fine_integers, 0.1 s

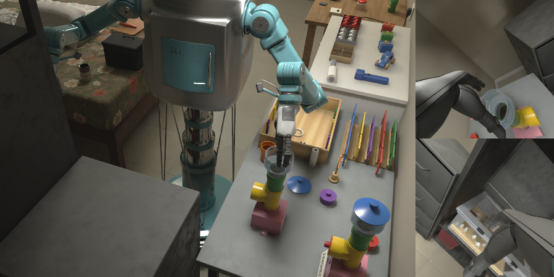R 360 -423 272, 0 0 -100, 100 0 0, 96, tips 15 -12 123, 21 106 124, 4 106 125. L 406 390 322, 1 0 -100, -97 -26 -1, 96, tips 16 10 123, 21 -104 125, 4 -104 125. Base. Camera 1320 453 1112, -73 -23 -64, -31 95 2
36025,-42345,27192,22203,22222,-13,9600,1501,-1200,12308,2122,10562,12426,403,10632,12533,40627,38959,32180,-24903,19051,-221,9600,1560,986,12313,2133,-10369,12492,420,-10400,12501,0,0,0

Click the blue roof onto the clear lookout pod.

36028,-42352,27198,22201,22222,-11,9600,1500,-1198,12309,2123,10560,12426,403,10630,12534,40593,38965,32284,-24907,19073,-230,9600,1554,1039,12349,2135,-10371,12520,377,-10487,12499,-2,-9,-2
